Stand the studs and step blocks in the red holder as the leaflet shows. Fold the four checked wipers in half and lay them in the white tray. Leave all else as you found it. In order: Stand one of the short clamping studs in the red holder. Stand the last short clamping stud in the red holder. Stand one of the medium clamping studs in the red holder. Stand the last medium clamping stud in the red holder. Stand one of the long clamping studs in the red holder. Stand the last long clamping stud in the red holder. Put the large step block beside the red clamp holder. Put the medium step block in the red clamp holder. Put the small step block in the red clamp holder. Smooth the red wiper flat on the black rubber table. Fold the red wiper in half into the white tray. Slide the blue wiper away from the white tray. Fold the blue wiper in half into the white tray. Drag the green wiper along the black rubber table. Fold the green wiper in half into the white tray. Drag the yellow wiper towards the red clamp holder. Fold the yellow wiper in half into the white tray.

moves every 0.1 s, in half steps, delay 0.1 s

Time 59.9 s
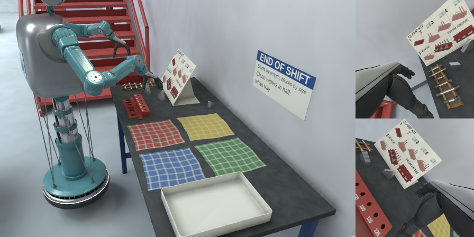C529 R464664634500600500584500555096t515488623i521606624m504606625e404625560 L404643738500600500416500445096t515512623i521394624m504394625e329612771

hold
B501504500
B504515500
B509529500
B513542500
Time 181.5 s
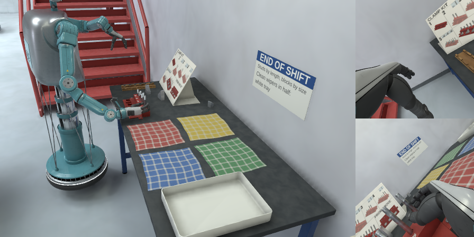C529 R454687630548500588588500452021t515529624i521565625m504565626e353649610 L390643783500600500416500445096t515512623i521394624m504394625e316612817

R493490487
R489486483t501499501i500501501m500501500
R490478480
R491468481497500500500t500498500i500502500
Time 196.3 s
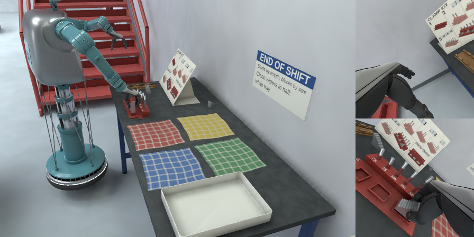C529 R435691633500600500595500533020t514529624i521563625m504564625e387584589 L391643783500600500416500445096t515512623i521394624m504394625e316612816

hold
hold
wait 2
R501498501
hold
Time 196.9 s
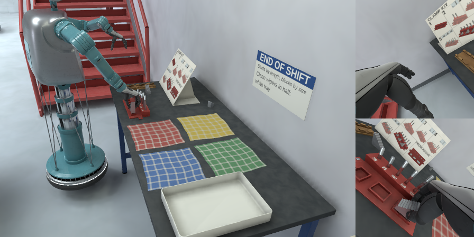C529 R435691633500600500595500533020t515529624i521563625m504564625e388585589 L391643783500600500416500445096t515512623i521394624m504394625e316612816

R501500501
R500502500
R500502500
R499502499
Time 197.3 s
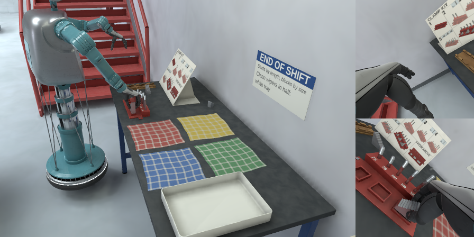C529 R435692633500600500595500533020t515529624i521563625m504564625e388586590 L391643783500600500416500445096t515512623i521394624m504394625e316612816

R499502499
R500504500
R500504500
R500504500
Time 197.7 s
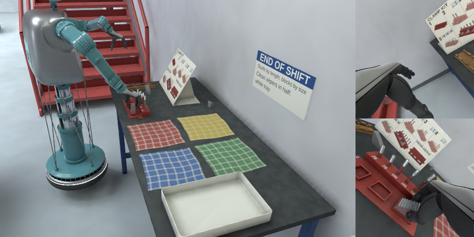C529 R436693633500600500595500532020t515529624i521563625m504564625e388586590 L390643783500600500416500445096t515512623i521394624m504394625e316612816

R500504500
R499506501
R499496501
hold
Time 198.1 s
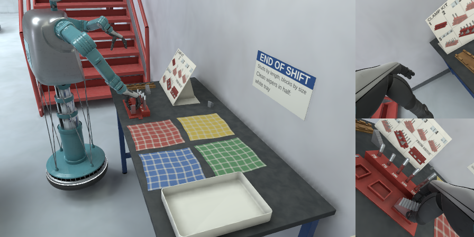C529 R436694633500600500595500532020t514529624i521563625m504564625e389587590 L390643783500600500416500445096t515512623i521394624m504394625e316612816

hold
hold
hold
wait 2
R500496500
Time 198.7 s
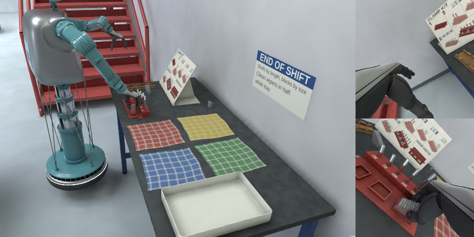C529 R436693633500600500595500533020t515529624i521563625m504564625e388587590 L391643783500600500416500445096t515512623i521394624m504394625e316612816

hold
R500496497
R502498496499502499500
R500498494
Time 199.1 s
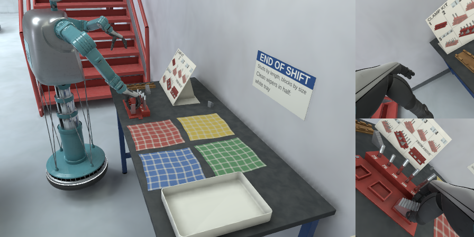C529 R436693633500600500595500532020t515529624i521563625m504564625e388586590 L391643783500600500416500445096t515512623i521394624m504394625e316612816

R500496497499500499500
R500496500496500498500
R499498501493500498500
R499498501493500498500
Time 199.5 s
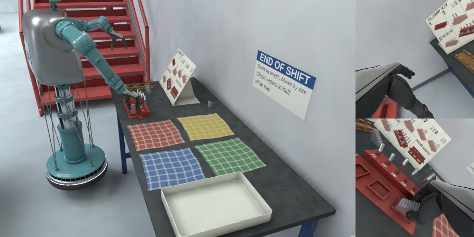C529 R436693632501600498595500532020t515529624i521563625m504564625e388586590 L391643783500600500416500445096t515512623i521394624m504394625e316612816

R498498504493500498500
R498498504492500497500
R498500504492500497500
R498498504493500498500
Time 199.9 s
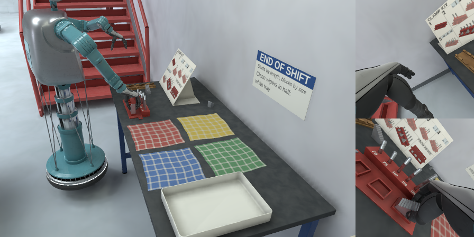C529 R436694633503600492595500532020t515529624i521563625m504564625e389588590 L391643783500600500416500445096t515512623i521394624m504394625e316612816

R498498504493500498500
R499500501
R499502501497500497500
R500502500499500499500
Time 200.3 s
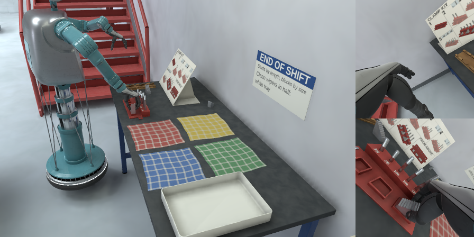C529 R436694633504599489595500532020t515529624i521563625m504564625e390589591 L391643783500600500416500445096t515512623i521394624m504394625e316612816

hold
R500500500
R500502500
R500504500
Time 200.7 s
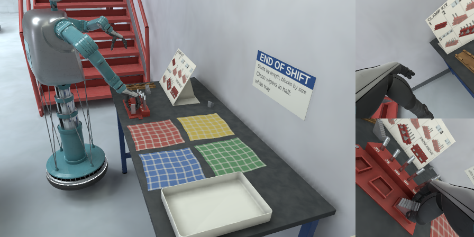C529 R436695633505599488595499532020t515529624i521563625m504563625e390590591 L391643783500600500416500445096t515512623i521394624m504394625e316612816

hold
R500496500
hold
hold
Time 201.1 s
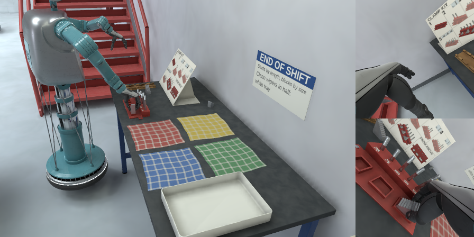C529 R436695633504599488595500532020t515529624i521563625m504563625e390590591 L391643783500600500416500445096t515512623i521394624m504394625e316612816

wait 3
R499502501t502518494i500488496m500494497
Rt501505499i500496499m500498499
Rt500499500i500501500m500501500
Rt500499500i500502500m500501500
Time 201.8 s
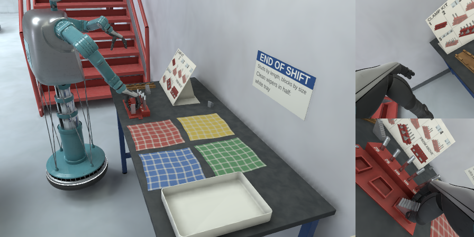C529 R436695633505599488595499532021t515528624i521563625m504564625e390590591 L390643783500600500416500445096t515512623i521394624m504394625e316612816

R500500500t500499500i500502500m500502500
Rt500498500i500502500m500503500
Rt500495500i500506500m500506500
hold
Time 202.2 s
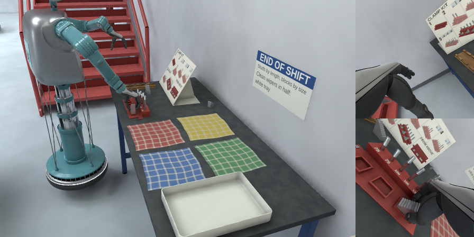C529 R435695633504599488595500532028t515525624i521567626m504568625e390590591 L390643783500600500416500445096t515512623i521394624m504394625e316612816

Rt501498500
hold
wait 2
R500496500
R499490499
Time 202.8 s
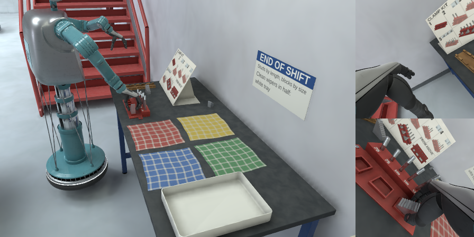C529 R436695633504599488595500532034t515523624i521571626m504571625e390590591 L390643783500600500416500445096t515512623i521394624m504394625e316612816

R499480499
R499472501
R499466501
R499462499
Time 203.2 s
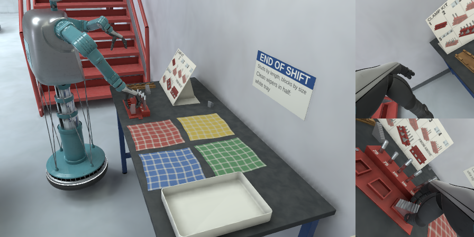C529 R435691633505599488595499532034t515523624i521571626m504571625e389587590 L390643783500600500416500445096t515512623i521394624m504394625e316612816

R499460499
R497458503t500499500i500501500m500501500
R495458513
R495458521501498501500t500498500i500502500m500502500
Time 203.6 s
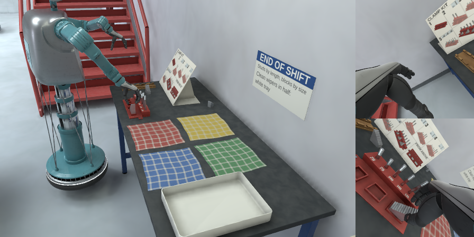C529 R435683633505599488595499532034t515522624i521571626m504571625e386581589 L390643783500600500416500445096t515512623i521394624m504394625e316612816

R493458534
R491458546504498502500t500498500
R492462559504496502500i500501500m500501500
R496468566504496502500i500501500
